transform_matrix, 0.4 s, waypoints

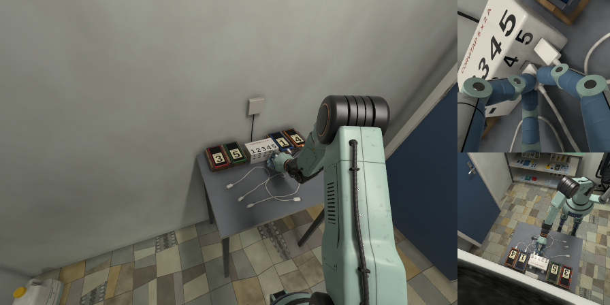R 581 -235 48, 84 -3 -54, -54 -7 -84, 7, tips 0 -6 143, 13 4 146, -13 2 145. Base. Camera 49 184 713, 68 -23 -70, -32 -95 0
matrix: 0.018 -0.544 0.839 0.581 -0.997 -0.072 -0.025 -0.235 0.074 -0.836 -0.544 0.048; gripper: 0.007; thumb: 0.000 -0.006 0.143; index: 0.013 0.004 0.146; middle: -0.013 0.002 0.145
base: 0.000 0.000 0.000

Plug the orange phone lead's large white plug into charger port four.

matrix: 0.030 -0.596 0.802 0.586 -0.996 -0.081 -0.023 -0.236 0.079 -0.799 -0.597 0.051; gripper: 0.000; index: 0.002 0.001 0.140; middle: -0.001 0.000 0.140
